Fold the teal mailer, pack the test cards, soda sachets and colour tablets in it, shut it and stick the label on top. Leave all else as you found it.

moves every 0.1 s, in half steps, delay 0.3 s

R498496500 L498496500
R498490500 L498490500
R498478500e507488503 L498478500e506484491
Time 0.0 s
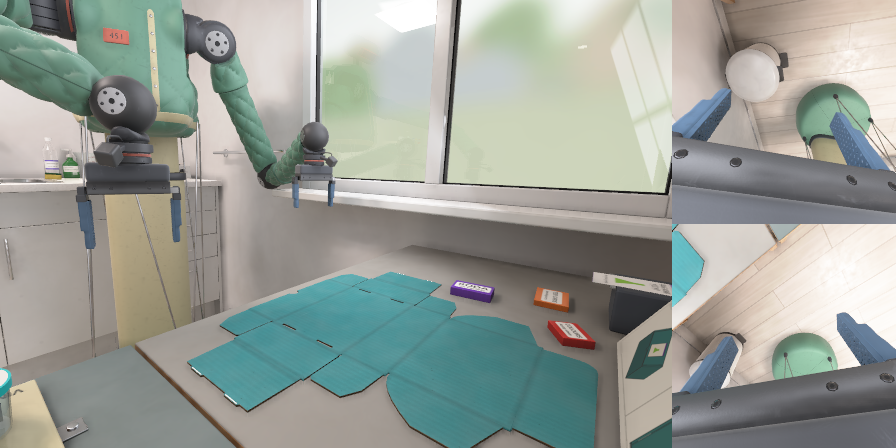C509 R417534382500600500413500451110e303425372 L482532510500600500413500451110e425511618

R496462501e507470503 L496462501e506466491
R496452503e509460502 L496452501e507456493
R496456503e509464504 L496456503e506458491
R498468502e509476504 L498468502e506468491
R498486500 L498486500
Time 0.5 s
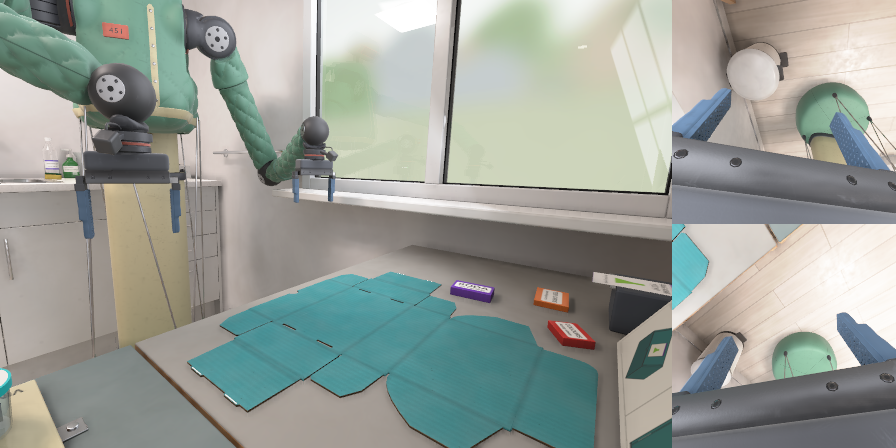C509 R417527382500600500413500451110e302419372 L482525510500600500413500451110e426505618

hold
hold
hold
hold
B501499502
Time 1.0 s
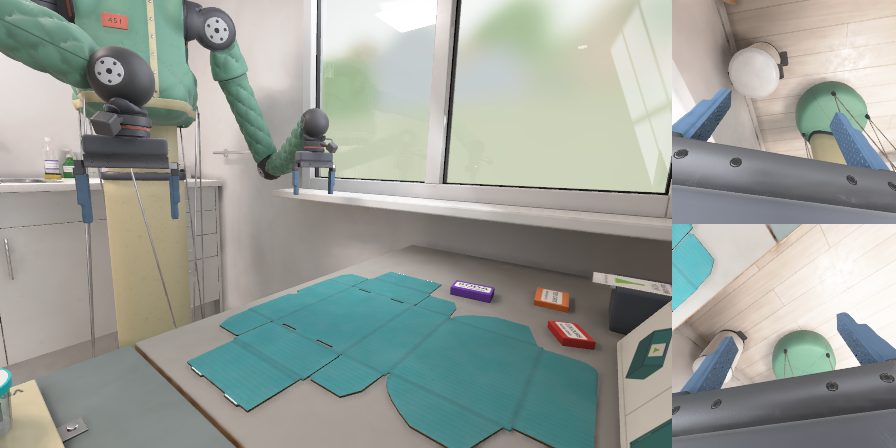C509 R417524382500600500413500451110e303415372 L482522510500600500413500451110e425501618

B505494514
B512487532
B517481546
B519479551
B518481547
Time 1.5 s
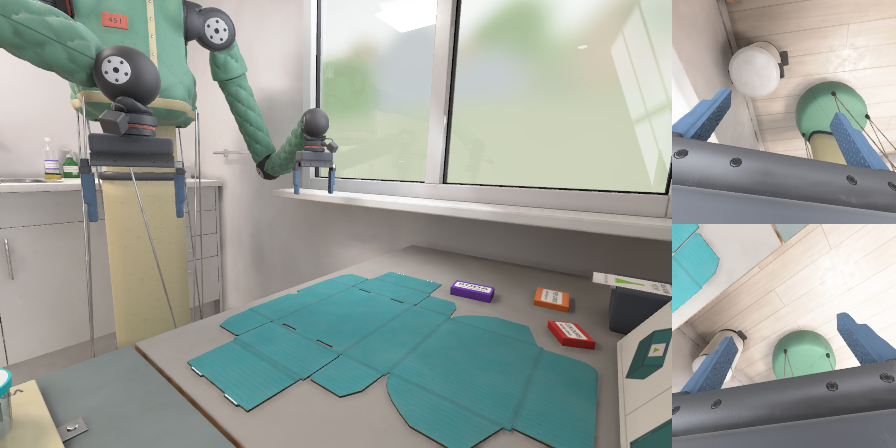C509 R423523383500600500415500447110e309415368 L482522515500600500415500447110e421501619

B512487532
hold
hold
hold
hold
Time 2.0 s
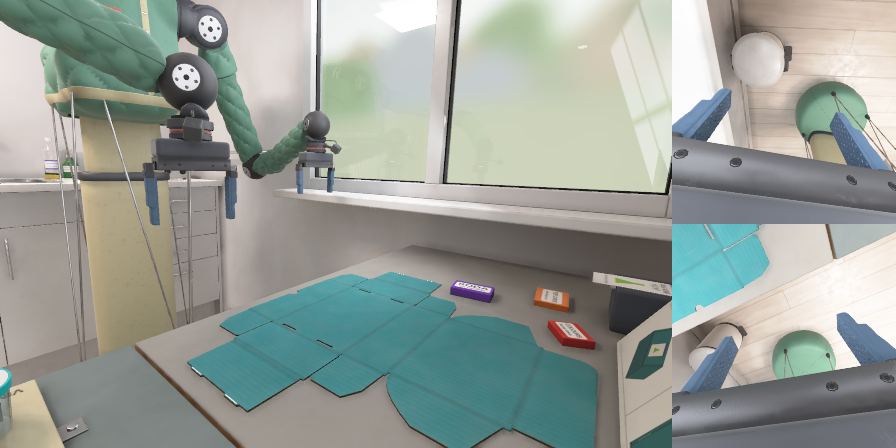C509 R441524386500600501423500437110e330415357 L483522524500600500423500437110e407501621

hold
hold
hold
hold
hold
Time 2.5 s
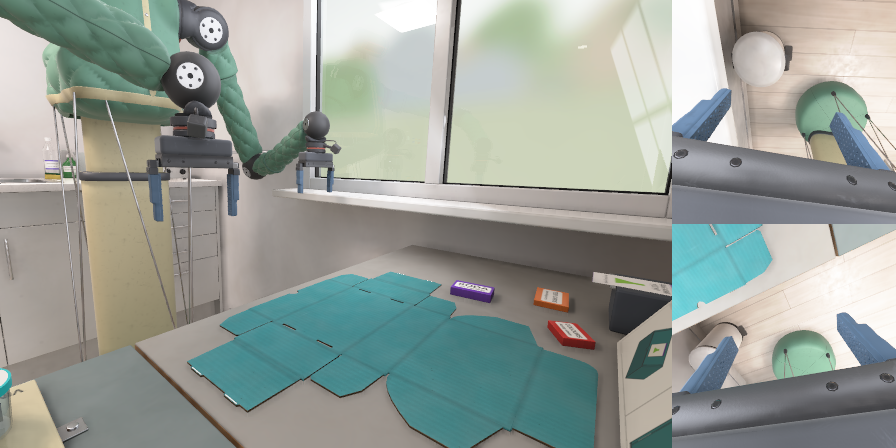C509 R441524387500600500423500437110e330415358 L482522525500600500423500437110e408501621

L496496503
R496498503
R499500506504504497500
R501504516507508496500
R503506526511512494500e503518505
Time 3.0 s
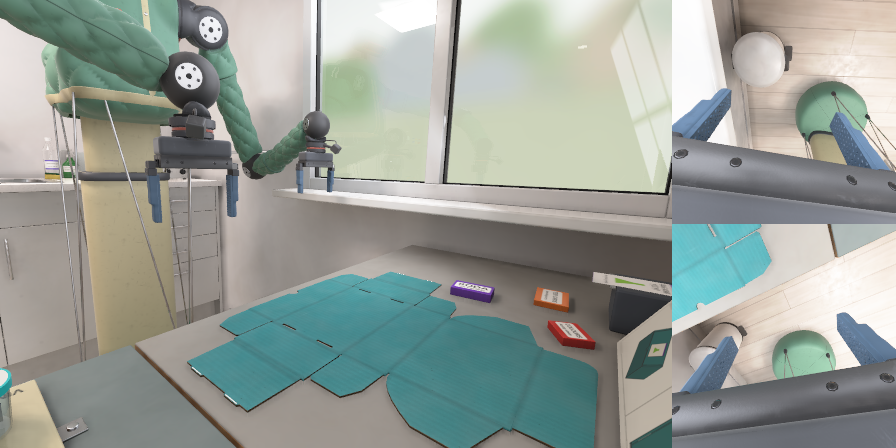C509 R441523387500600500423500437110e330415358 L482522525500600500423500437110e408501621

R506508540514516491500e501520506
R508508549520520490500e497526507
R510510561526526489500e493534507
R514508567530530488500e491538508
R519504572534536487500e487542509
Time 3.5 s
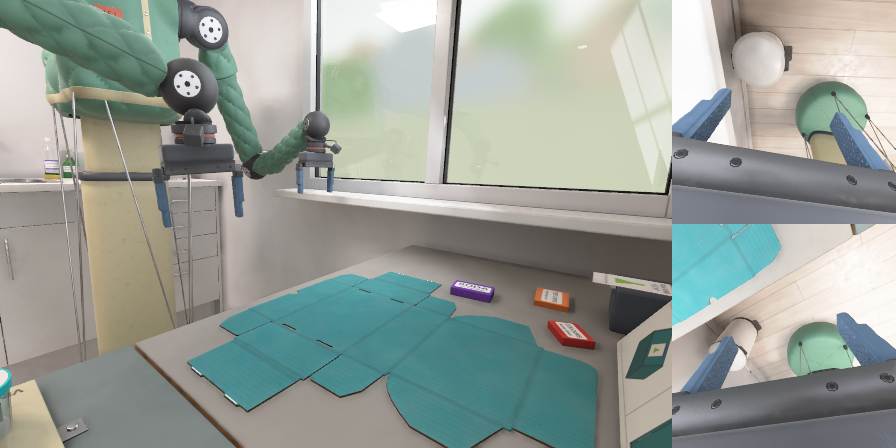C509 R443526395506599511416511447110e328419358 L482522525500600500423500437110e408501621

R520500580540542488500e484548511
R523496581545546489500e480552512
R527488580549550490500e476554513
R528480578553556491500e475558515
R531472573558560492500e471558516
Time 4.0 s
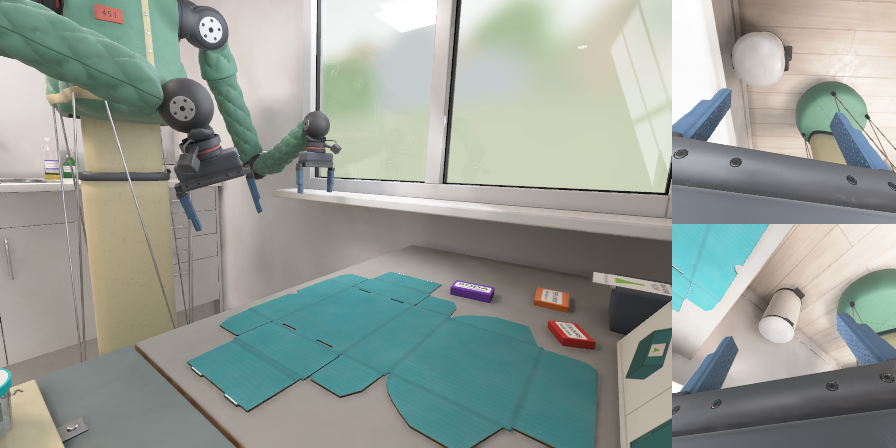C509 R449527414525589537406532486110e323428360 L482522525500600500423500437110e408501621

R532468565564564495500e467562519
R534460554569566498500e466564521
R531456543572566502500e464568526
R533454532576568503500e463570528
R530454516578568504500
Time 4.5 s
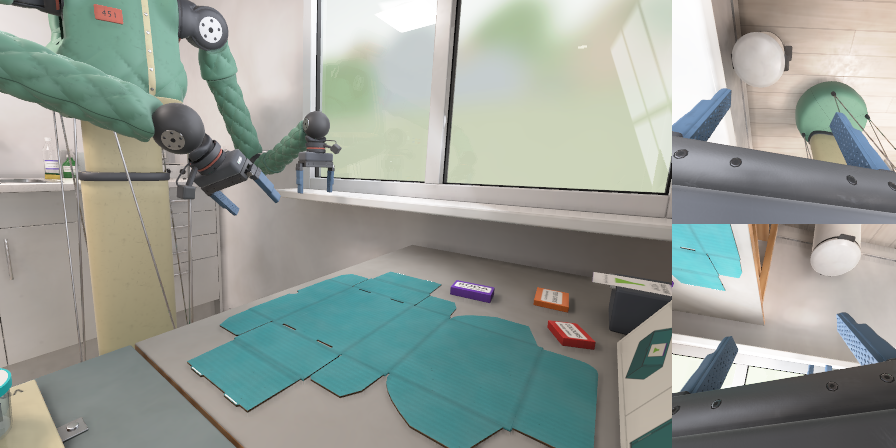C509 R458521432556561556419525553110e315442363 L482522525500600500423500437110e408501621

R525456503585570507500
R520460488587570507500
R517460474589570506500
R521452463588568502500e470568543
R527440454586566499500e484562544
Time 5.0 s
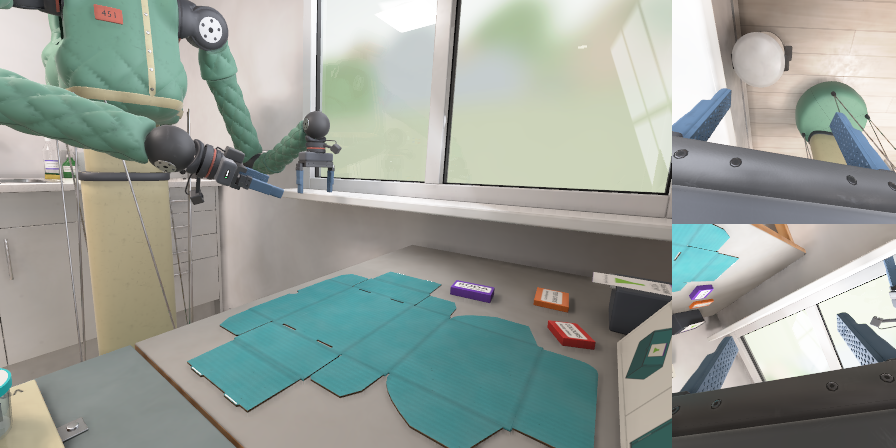C509 R466510435586527542468464588110e306456369 L482522525500600500423500437110e408501621

R530430447585566495500e497560546
R527432441585566495500e503558546
R514444440581562496500e507552545
R502458438579562496500e509548545
R488474441577560499500e509546545
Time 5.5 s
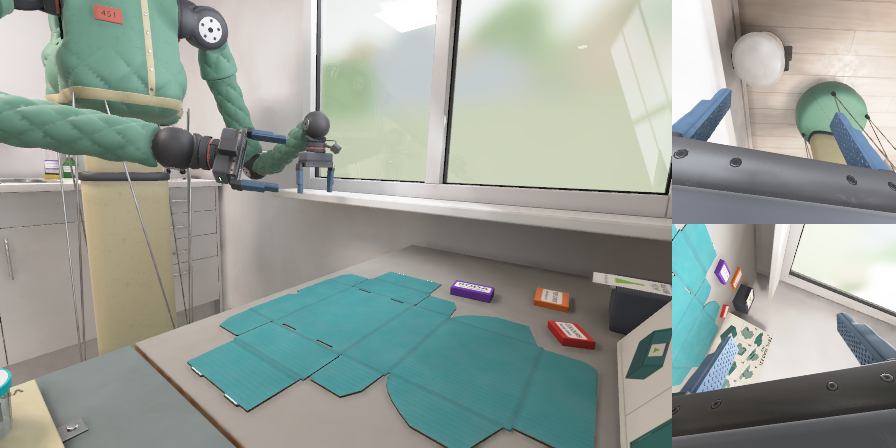C509 R473496422599510498510409540110e302470379 L482522525500600500423500437110e408501621

R475490448576558501500e509544545
R467502456574556501500e509542545
R458512462572556504500e509538543
R452520465571554506500e508534541
R446530456573558506500e508532539
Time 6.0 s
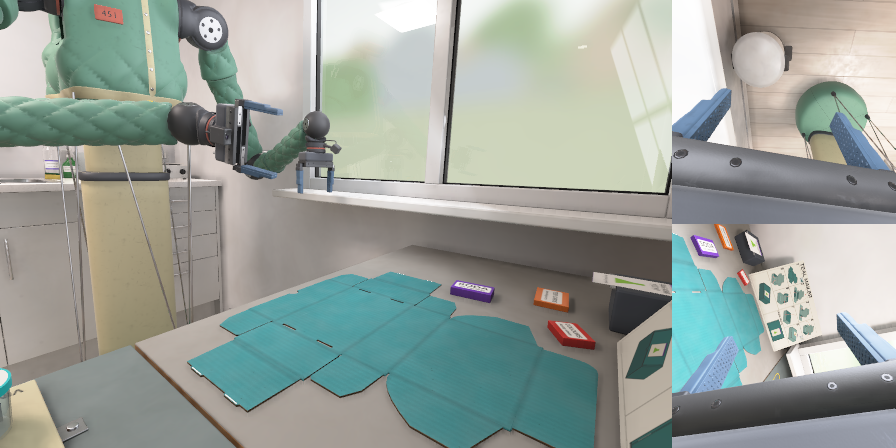C509 R469491408587526458511407464110e302482390 L482522525500600500423500437110e408501621

R443534442570562504500e506526531
R444536434568562503500e507518523
R446534433562560502500e506512517
R447532439555556501500e505510515
R449528449549552502500e505510513
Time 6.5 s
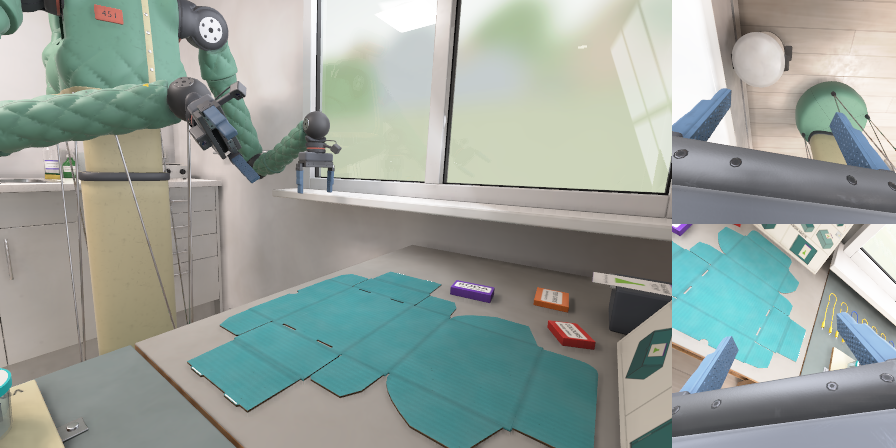C509 R456500395559562448480448417110e302489399 L482522525500600500423500437110e408501621

R451522461544546503500e504508511
R455518468539544502500e506506509
R458518476533538503500e504506509
R462514483527532505500e506504507
R469510486523528503500e505504505
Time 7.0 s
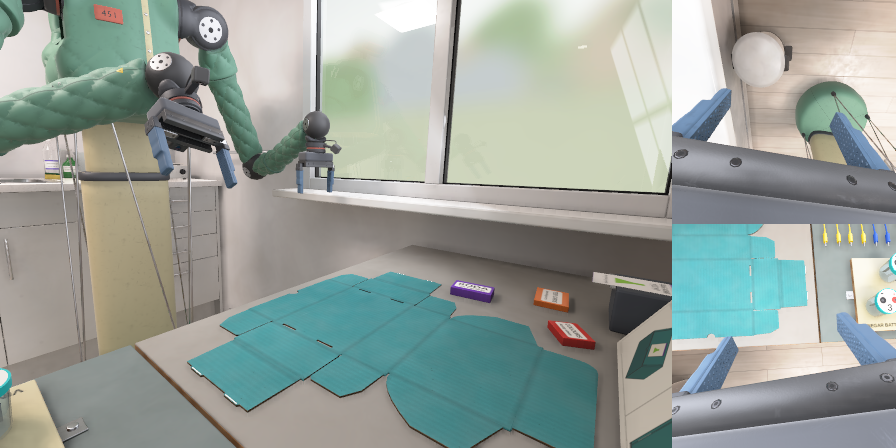C509 R443508382536584458441485420110e301492402 L482522525500600500423500437110e408501621

R473506489519522502500e505502505
R478504492515516501500e505502503
R485500495511510502500e506500501
R491500498506506501500e508500500
hold
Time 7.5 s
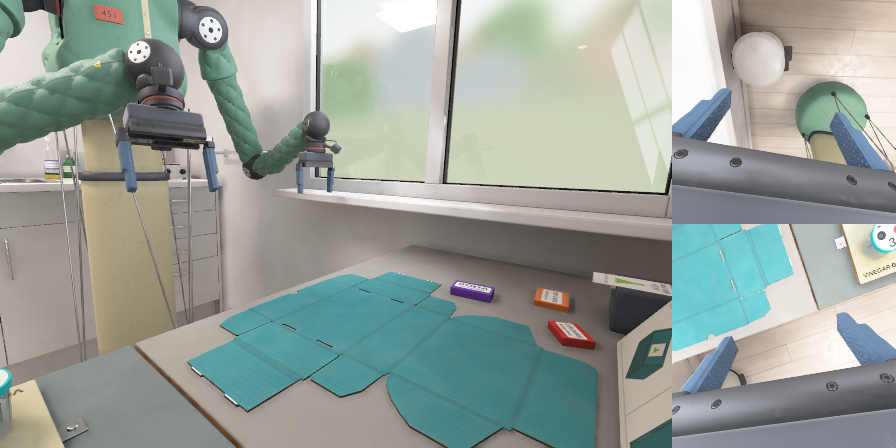C509 R436511379525592469425499434110e300493403 L482522525500600500423500437110e408501621

hold
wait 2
R496496501
R494494501
hold
hold
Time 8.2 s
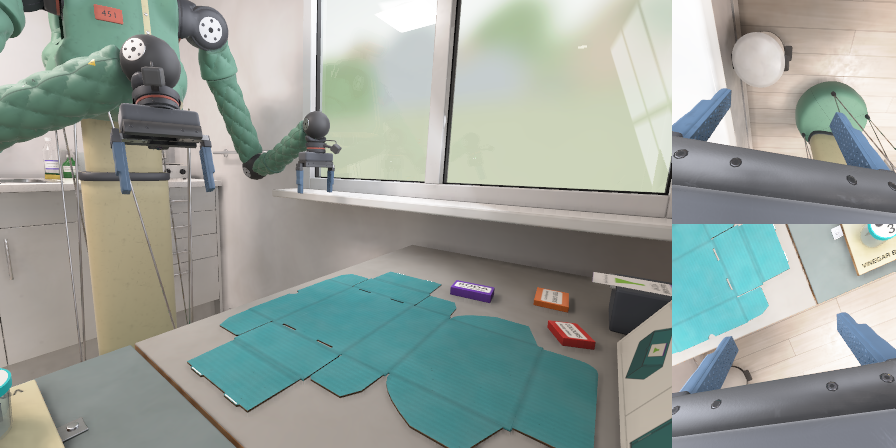C509 R435511378524593471423500436110e300493404 L482522525500600500423500437110e408501621

hold
L500494469498500498500e542490498
L501490436495500495500e582476500
L504486411493500493500e612466498
L502488400491500494500e601478475
L501486396490500492500e570504441
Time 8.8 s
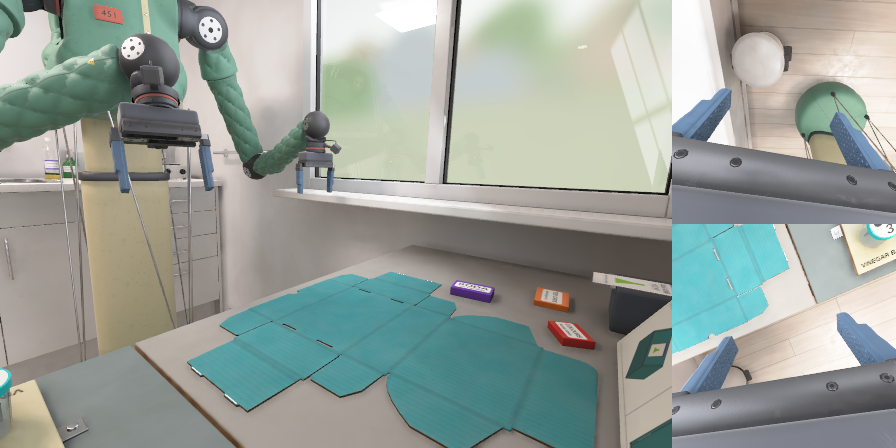C509 R434511378524593471423500436110e300493404 L483521520501600499423500437110e415499621

L500486392490500492500e540524416
L501484394490500492500
L501484396491500494500
L503484395490500492500
L503486395490500492500
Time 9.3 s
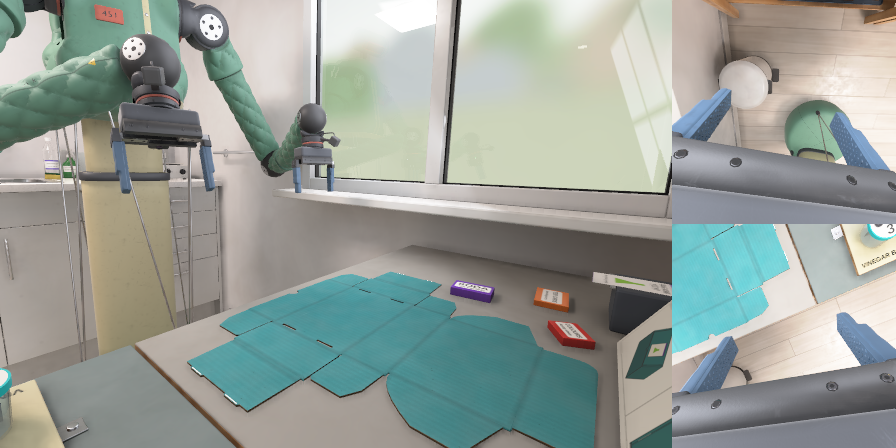C509 R435511378524593471423500436110e300493403 L484519494507599492423500437110e431499608

L504486397490500492500
L502484398491500494500
L503484393490500492500
L501486396490500492500
L501484396490500492500
